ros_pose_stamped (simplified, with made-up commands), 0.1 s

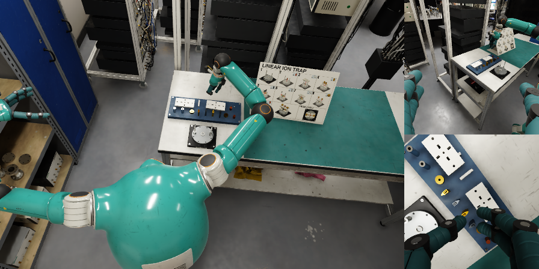R 517 -430 190, 16 3 -99, 52 -85 6, 13, tips 0 -16 145, 12 15 147, -12 15 147. L 418 318 451, 35 -87 -34, -92 -38 2, 126, tips 0 75 145, 12 -74 147, -12 -74 147. Base. Camera -393 -2 1272, 51 -22 -83, -32 -95 5
right_pose: {position: {x: 0.5173, y: -0.4299, z: 0.1902}, orientation: {x: 0.959, y: 0.272, z: 0.082, w: 0.006}}
right_gripper: {position: 0.0135}
right_thumb: {thumb_x: 0.0000, thumb_y: -0.0157, thumb_z: 0.1453}
right_index: {index_x: 0.0115, index_y: 0.0149, index_z: 0.1466}
right_middle: {middle_x: -0.0115, middle_y: 0.0149, middle_z: 0.1466}
left_pose: {position: {x: 0.4182, y: 0.3179, z: 0.4513}, orientation: {x: 0.683, y: -0.451, z: 0.474, w: 0.325}}
left_gripper: {position: 0.1261}
left_thumb: {thumb_x: 0.0000, thumb_y: 0.0751, thumb_z: 0.1454}
left_index: {index_x: 0.0115, index_y: -0.0741, index_z: 0.1465}
left_middle: {middle_x: -0.0115, middle_y: -0.0741, middle_z: 0.1465}
base: {forward: 0.0000, left: 0.0000, turn_left: 0.000}

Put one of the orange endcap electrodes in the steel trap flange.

right_pose: {position: {x: 0.5062, y: -0.4485, z: 0.1951}, orientation: {x: 0.954, y: 0.298, z: 0.030, w: 0.007}}
right_gripper: {position: 0.0138}
right_thumb: {thumb_x: 0.0000, thumb_y: -0.0160, thumb_z: 0.1454}
right_index: {index_x: 0.0115, index_y: 0.0146, index_z: 0.1461}
right_middle: {middle_x: -0.0115, middle_y: 0.0146, middle_z: 0.1461}
left_pose: {position: {x: 0.4189, y: 0.3179, z: 0.4498}, orientation: {x: 0.684, y: -0.450, z: 0.473, w: 0.326}}
base: {forward: -0.0001, left: -0.0001, turn_left: 0.000}
